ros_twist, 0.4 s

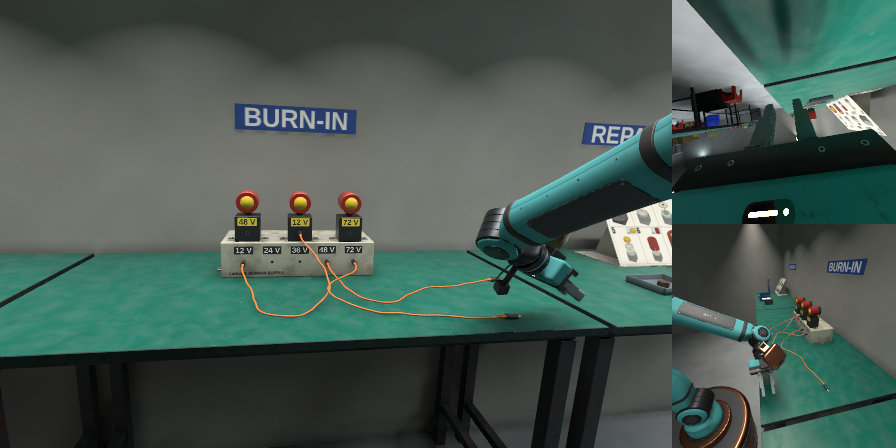R 451 -115 866, 17 -80 -57, 98 20 0, 25. Camera -256 401 1132, 98 -2 -19, -1 -100 3

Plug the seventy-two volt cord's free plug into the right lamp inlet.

twist: {linear: {x: 0.000, y: 0.087, z: 0.028}, angular: {x: 0.00, y: 0.00, z: -0.13}}
gripper: {position: 0.025}
